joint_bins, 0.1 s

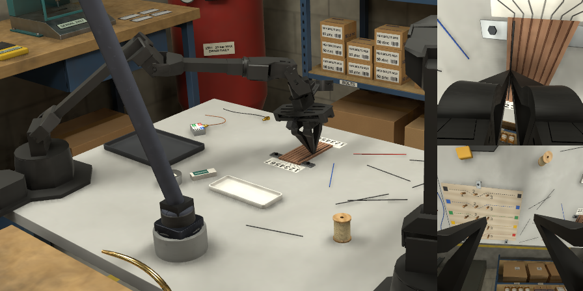R joints 18 -12 93 3 100 14, 331 -374 1137, -3 4 -100, -7 100 4, 66. L joints 47 54 44 1 68 42, 483 13 879, 15 -19 -97, 9 98 -18, 1. Camera -846 -836 1565, 70 60 -39, 62 -78 -7

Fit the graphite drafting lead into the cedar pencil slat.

128 128 128 128 128 128 255 128 128 128 128 127 128 61
